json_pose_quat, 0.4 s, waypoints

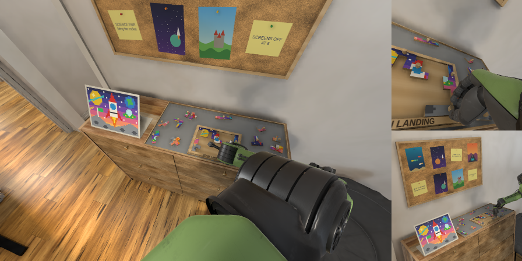R 262 -413 52, 3 -1 -100, 9 -100 2, 13, tips 15 33 124, 24 60 125, 7 61 125, -10 40 65. Base. Head -40 52. Camera 108 -49 715, 47 -39 -79, -64 -77 0
{"arm": {"position": [0.262, -0.413, 0.052], "rotation": [0.008, 0.999, 0.044, 0.016], "gripper": 0.013, "thumb": [0.015, 0.033, 0.124], "index": [0.024, 0.060, 0.125], "middle": [0.007, 0.061, 0.125], "ring": [-0.010, 0.040, 0.065]}, "base": [0.000, 0.000, 0.000], "head": [-0.696, 0.908]}

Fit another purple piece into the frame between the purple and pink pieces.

{"arm": {"position": [0.328, -0.436, 0.065], "rotation": [0.030, 0.991, 0.134, -0.001], "gripper": 0.018, "thumb": [0.015, 0.030, 0.124], "index": [0.024, 0.063, 0.125], "middle": [0.007, 0.063, 0.125], "ring": [-0.010, 0.040, 0.066]}}
